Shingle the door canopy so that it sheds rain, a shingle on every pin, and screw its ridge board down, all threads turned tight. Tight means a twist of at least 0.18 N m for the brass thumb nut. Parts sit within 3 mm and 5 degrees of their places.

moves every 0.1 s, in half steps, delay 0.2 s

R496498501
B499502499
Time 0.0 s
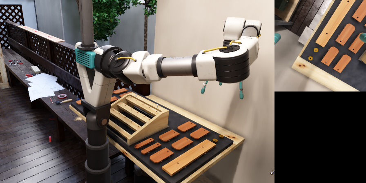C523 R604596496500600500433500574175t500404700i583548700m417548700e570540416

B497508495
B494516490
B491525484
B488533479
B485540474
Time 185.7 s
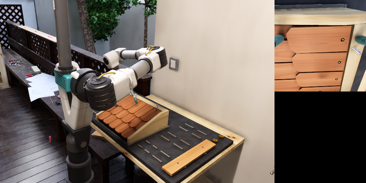C523 R492651581539592497591462514164t500408699i575544700m425543699e526566522

Rt500512502
Rt500513502
Rt500513501
Rt500510500
Rt500502500
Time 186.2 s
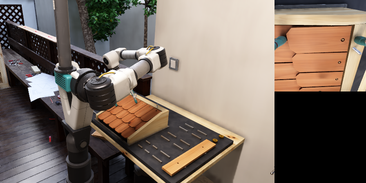C523 R492652581539592497591462514156t500417700i573542700m425543699e526566522

Rt500493500
Rt500490500
Rt500489499
R496490498t500506500i497498500m504498500
R494468494t500512500i492495500m509495500
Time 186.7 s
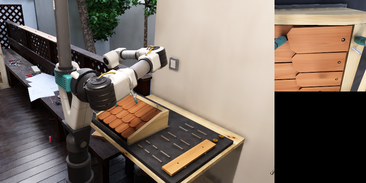C523 R492651581539592497591462514159t500413700i573542700m425543699e526566522

R499442484501504502500t500512500i491494500m511494500
R514418464502508503500t500510500i491494500m510494500
R535414438506514506500t500512500i490495500m511494500
R562428412507518507500t500512500i490495500m511494500
R580454393508522509500t500511500i490495500m510495500
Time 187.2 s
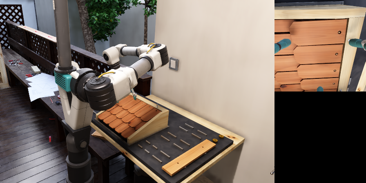C523 R493643578538592497592463512131t500428700i562535700m438536699e527562520

R592480382510526510500t500508500i490494500m511494500
R597500379510530510500t500501500i500499500m501499500
R598514378509532513500t500501500i500499500m500499500
R598524378509534513500i501501500m498501500
R600528379509534513500t500501500e581530334
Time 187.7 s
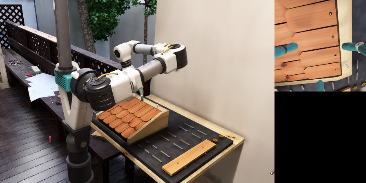C523 R508637558532595498595468495104t500441700i551529700m450529699e545558499

R598532381509536513500e568530329
R598532381509536513500
R598532381507538514500
R599532382507538514500
R599532382506538513500
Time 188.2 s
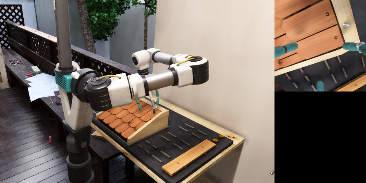C523 R527643535522597499593478471104t500441700i551530700m449529699e560563468

R599532382506538513500
R598532381505538514500
R598532381505538514500
R598534381505536514500e461534336
R599534382503534512500
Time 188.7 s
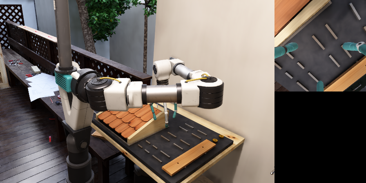C523 R545649513513599499585489448104t500441700i551530700m449529699e563572433

R599536382502532511500
R597540383502530511500
R592546387501526509500
R585552397500522507500
R571556413499518506500
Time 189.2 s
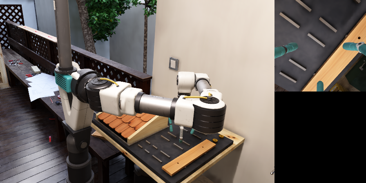C523 R564657490504600500572497431104t500441700i551530700m449529699e555578404

R549558438498514504500
R530552463499510503500
R514536481
hold
hold
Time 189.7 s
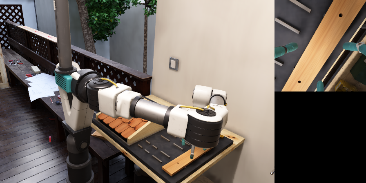C523 R575668476500600499565500424104t500441700i551530700m449529699e549582393

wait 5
R497496502
hold
hold
R497514502
R498530501502500499500
R498540501
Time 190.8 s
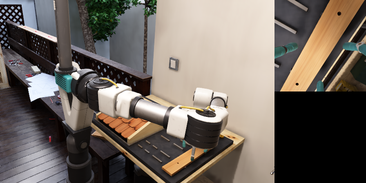C523 R575669476500600500564500423104t500441700i551530700m449529699e548583393

R498536501
R497524499
hold
hold
hold
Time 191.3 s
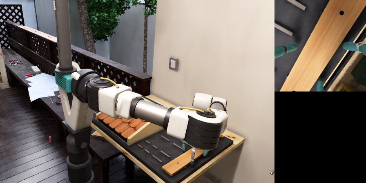C523 R576675476500600500564500423104t500441700i551530700m449529699e549584393

hold
Rt500514500i490494500m510494500
Ri486491500m514492500
hold
Rt500504500
Rt500506500i494496499m506496500
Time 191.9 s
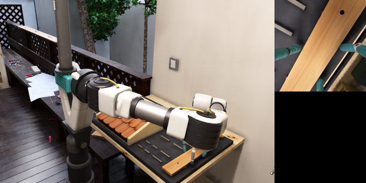C523 R576676476500600500564500423084t500452700i543525700m457524699e549584393

Rt500508500i493495499m507494500
Rt500510499i492493498m507493499
Rt500511498i494492498m506492499
Rt500513498i496491499m504491499
Rt500514497i498491499m503490498
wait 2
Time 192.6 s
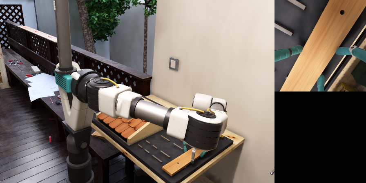C523 R576676476500600500564500423073t500454699i534522699m465522700e549584393

R497472502500496500500
R494444506500492500500e499486498
R490408517500484500500e501478502
R483390528499478498500e506472506
R484410526499480498500
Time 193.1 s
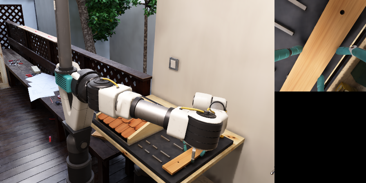C523 R576674476500600500565500424073t500454699i535522699m465522699e548584393

R488442518
hold
hold
hold
R496496501
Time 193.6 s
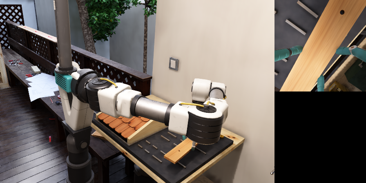C523 R574659480501600500573499431073t500454699i535522699m465522699e550580394

R496492501
R491474508500496500500
R486452519500490500500
R474432547500480500500
R460424573500472500500
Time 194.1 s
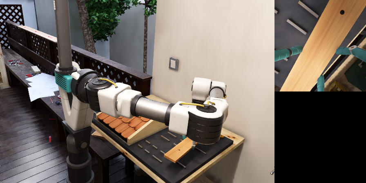C523 R574658480501600500573499432073t500454699i535522699m465522699e550580395

R446428599500464500500
R436434616500456500500e542466595
R433446623500452500500
R430456622500450500500
R434464620500448500500
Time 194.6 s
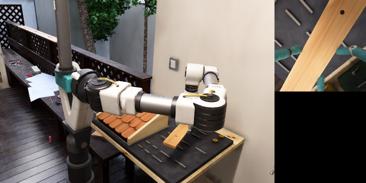C523 R566645495501600500586499448073t500454699i535522699m465522699e555576405

R436470616501448502500
R436472613501448502500
R437474610501448502500
R439474609500448500500e509478610
R438476608500448500500
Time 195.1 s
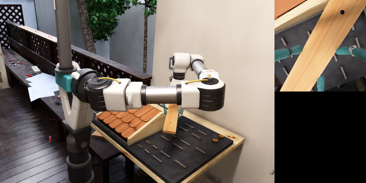C523 R554639520500600500599500483073t500454699i535522699m465522699e563570432

R440476608502448499500
R439476609502450499500
R437476610503450501500
R436476613500448500500
R434478617500448500500
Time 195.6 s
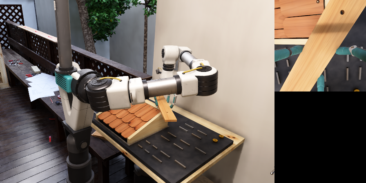C523 R544635539500600500599500514073t500454699i535522699m465522699e563567450

R433480623500448500500
R428486629502450499500e459492632
R427496631502452499500e452496632
R432512624502458499500e451504617
R440532608502464499500
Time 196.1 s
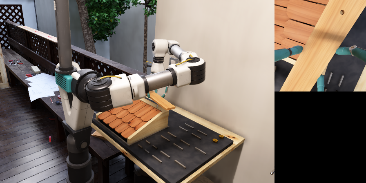C523 R532632562500600500589500546073t500454699i535522699m465522699e559565475

R455548576503474501500
R471554546503482501500
R486540522
R493522507
R495508503500498500500
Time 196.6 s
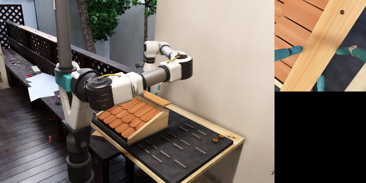C523 R523639579500600500578500563073t500454699i535522699m465522699e551568493

hold
hold
hold
R497502499
R497508499
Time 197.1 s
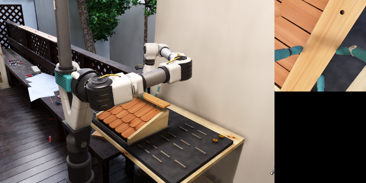C523 R523641579500600500577500564073t500454699i535522699m465522699e551570495

R497512499
R497514499
R497514499
R496516501
R496518501
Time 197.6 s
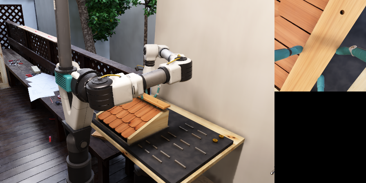C523 R523643579500600500577500564073t500454699i535522699m465522699e551571495

R496520501
R497522499
R497522499
R497518499
R497512499
